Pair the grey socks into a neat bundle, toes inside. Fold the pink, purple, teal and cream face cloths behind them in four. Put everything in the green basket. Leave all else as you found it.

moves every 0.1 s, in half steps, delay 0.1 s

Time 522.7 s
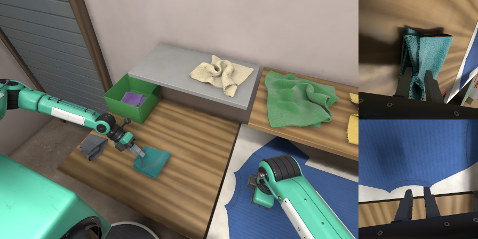C548 R559660308503600508459509409020e569589212 L455692364563572470565430469023e334619390

L486496493
L481494493
L479492497501500502500
L476490500502500504500
L474488501502500504500
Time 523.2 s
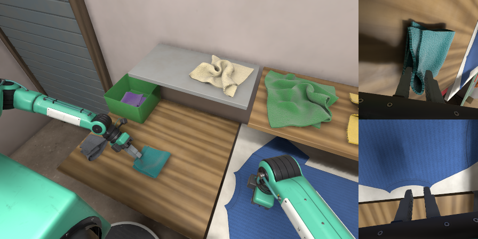C548 R559660308503600508459509409020e569589212 L451691362562572470565431469023e330618389

L474486501502502504503
L473484503504504509500
L473482503508508514500
L475482503509512516500
L474480505509512516503
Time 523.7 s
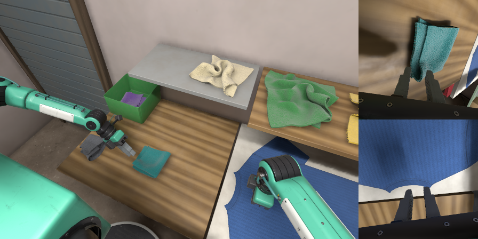C548 R559660308503600508459509409020e569589212 L444687363556578472569437465026e326613389

L475480503507510515500e507468510
L479482503506508513500
L486486502506506508500
L491490500502504505500
hold
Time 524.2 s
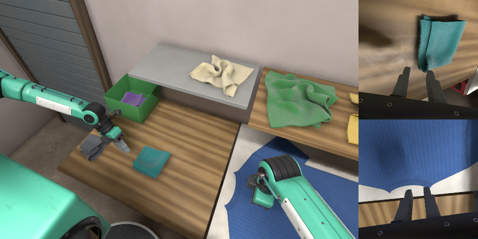C548 R559660308503600508459509409020e569589212 L439683365544586473573449455029e327606392

hold
hold
L499498498503502501500
L500496496505506502503
L501494493507514506500
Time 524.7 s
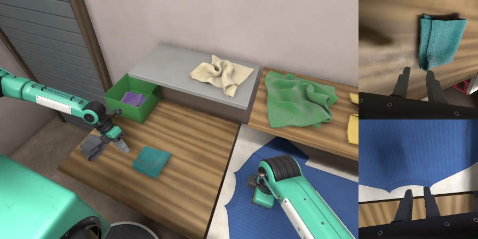C548 R559660308503600508459509409020e569589212 L438682365541587473573451452029e328605392

L501492493508520507500
L503492492510524508500
L504492489514528511504
L503492488516528510500
L506492489516528510500
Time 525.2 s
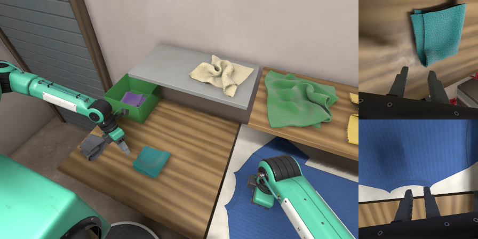C548 R559660308503600508459509409020e569589212 L440680363528593475564462433036e336602395

L506492489514530511500e555476515
L508492488514530511504
L508494488515530513500
L508496488514528511500
L509498487515528509500
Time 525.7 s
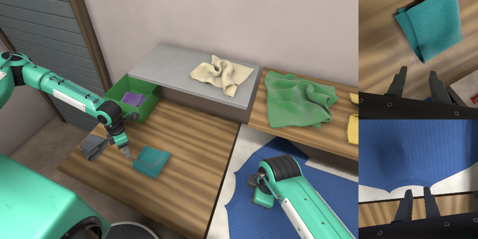C548 R559660308503600508459509409020e569589212 L442679360511598482545479413040e351596399

L509500487515530509503
L511500486516530506500
L513500485516530502500
L514500483515532500500e550484499
L516500482515532500503
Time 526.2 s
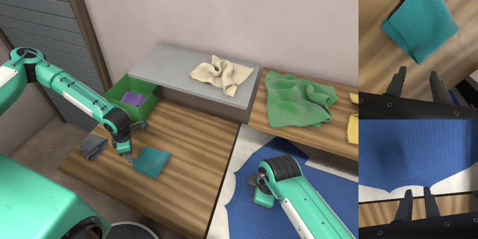C548 R559660308503600508459509409020e569589212 L446679356503600495519494402043e365593399

L518502481515530500500
L518502481513530501500
L519502483513532501500
L519504485515532500503
L519506485515530500500
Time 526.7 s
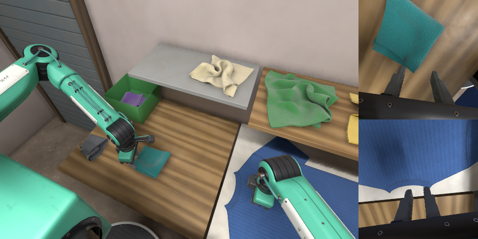C548 R559660308503600508459509409020e569589212 L452680352503600508489508401050e379590398

L518506485515530500500
L518512487513528499500
L519518489510524498500
L518528492510520498500e538512487
L515536493507518497500e534516487
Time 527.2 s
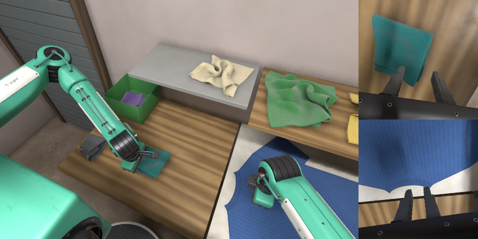C548 R559660308503600508459509409020e569589212 L458684348507598519464520409049e391590395

L509534496
L502530499502504499500
L499520503
L500516504
L499510503
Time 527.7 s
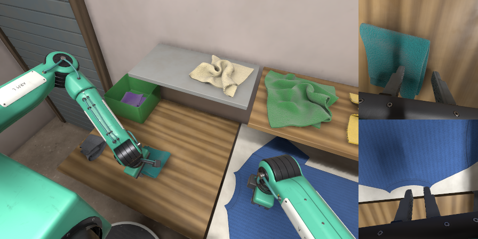C548 R559660308503600508459509409020e569589212 L460692348509597521458523412049e395595394

L498504501
L498500501
hold
hold
L497502499499498498500
L497506499
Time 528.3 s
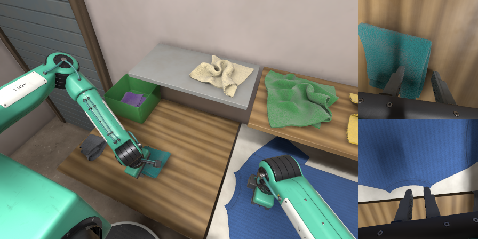C548 R559660308503600508459509409020e569589212 L460694349509597521458523412049e395596394

L498510501
L498512501
L498510501
L500506500
hold
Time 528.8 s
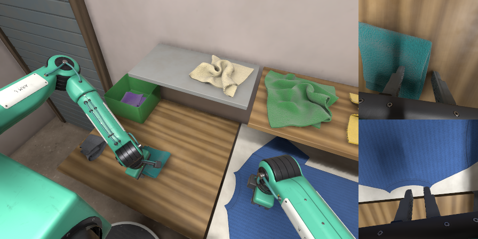C548 R559660308503600508459509409020e569589212 L460696349510597521459523412049e395598394

L497500499
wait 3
L497500499
L497502499
L497504499
hold
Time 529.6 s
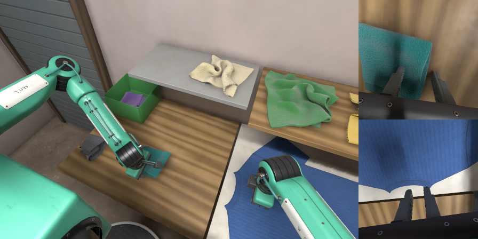C548 R559660308503600508459509409020e569589212 L460697349510597521459523412049e395599393

L498502501
L498502501
hold
hold
L498502501
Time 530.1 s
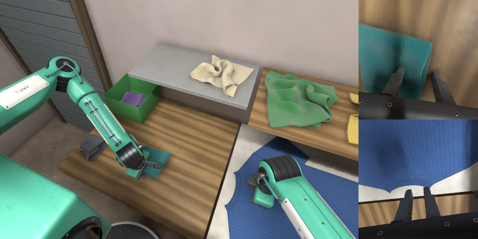C548 R559660308503600508459509409020e569589212 L460698349510597521459523412049e395599393

hold
hold
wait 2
L497502499500500500495
hold
hold
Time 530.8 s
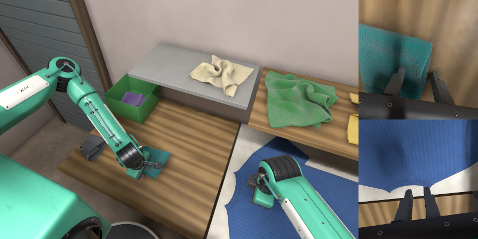C548 R559660308503600508459509409020e569589212 L460699349510597521459523412045e395600393

L497502499
L497502499497500499493
hold
hold
hold
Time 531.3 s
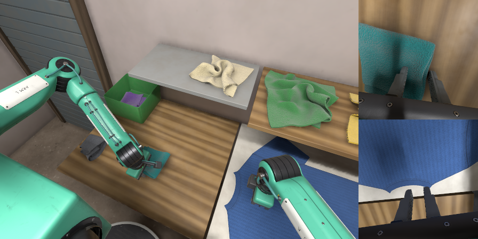C548 R559660308503600508459509409020e569589212 L460699350510597520459523412038e395600393

L497504499500500500493
hold
L497502497
hold
L497504499498500501492
hold
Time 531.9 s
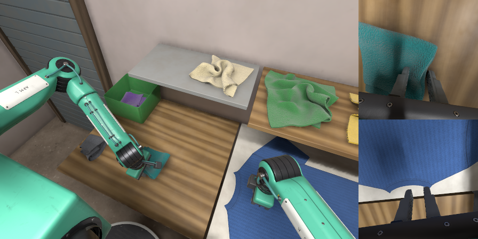C548 R559660308503600508459509409020e569589212 L460699350511597521459523412032e395600393

hold
L497502499
L497502499498500501492
L497504499
L497504497
